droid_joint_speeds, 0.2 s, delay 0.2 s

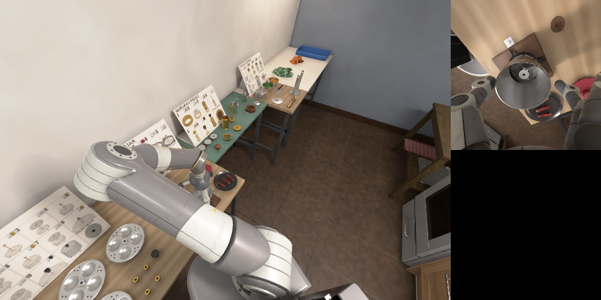R joints -48 60 -52 121 -89 -51 138, 500 17 114, 0 0 -100, 100 -4 0, 113, tips 0 -69 176, 30 125 157, 0 67 178, -30 122 160. Torso joints 927. Base. Camera 11 122 975, 61 -30 -74, -44 -90 0

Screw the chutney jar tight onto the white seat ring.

[-0.05, 0.04, -0.02, 0.00, 0.01, 0.01, -1.83, 0.25, 0.000, 0.000, 0.000, 0.000, 0.000, 0.000, 0.000, 0.000, 0.000, 0.000, 0.000, 0.000, 0.007, 0.000, 0.000, 0.00]
